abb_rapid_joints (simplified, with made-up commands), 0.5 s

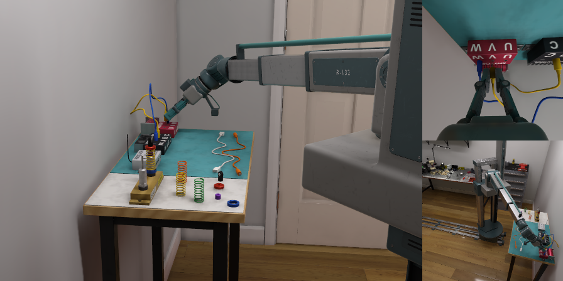R joints 10 81 201 169 45 -59 -73, 973 -16 68, 50 53 -68, -73 68 -1, 11. Torso joints 707. Base. Camera -562 971 550, 76 -57 -30, -60 -80 1
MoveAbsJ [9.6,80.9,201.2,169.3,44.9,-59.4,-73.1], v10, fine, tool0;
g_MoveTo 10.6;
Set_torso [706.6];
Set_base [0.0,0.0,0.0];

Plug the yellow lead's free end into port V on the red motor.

MoveAbsJ [9.5,80.3,201.6,169.9,44.8,-59.0,-73.4], v20, fine, tool0;
g_MoveTo 0.0;
Set_base [-0.1,-0.1,0.0];
